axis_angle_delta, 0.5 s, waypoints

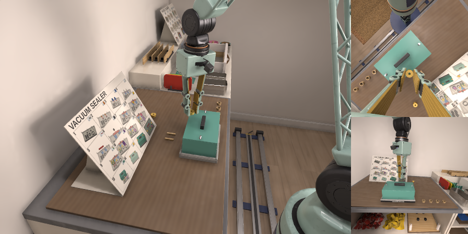R 489 -346 176, 1 -2 -100, 76 65 0, 27. Base. Camera 383 480 674, 17 -82 -55, -98 -22 2

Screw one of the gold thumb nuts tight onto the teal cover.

position: -5.2 9.7 0.3; rotation: 0.26 0.17 0.95 4.4; gripper: 2.1
base: 0.0 0.0 0.0
